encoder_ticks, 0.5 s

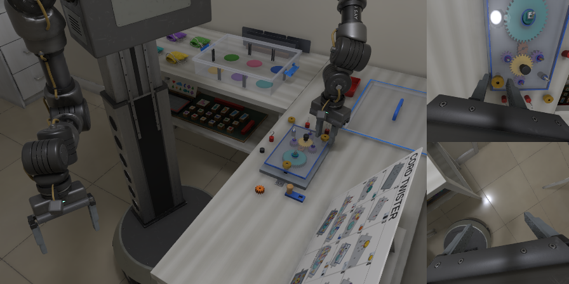R joints -12 -2 23 127 7 -100 -29, 333 -402 96, 23 -13 -97, -1 -99 13, 110. L joints 71 50 -111 96 -55 -16 -131, 435 378 53, 0 0 -100, -100 -10 0, 37. Torso joints 867. Base. Camera 953 -413 789, -63 44 -64, 60 80 -4
1908,2021,2311,3490,2125,916,1715,110,2850,2612,781,3142,1424,1864,563,37,867,0,0,2048

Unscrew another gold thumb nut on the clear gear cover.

1909,2020,2313,3490,2126,916,1712,110,2888,2602,715,3147,1460,1881,190,0,867,0,0,2048
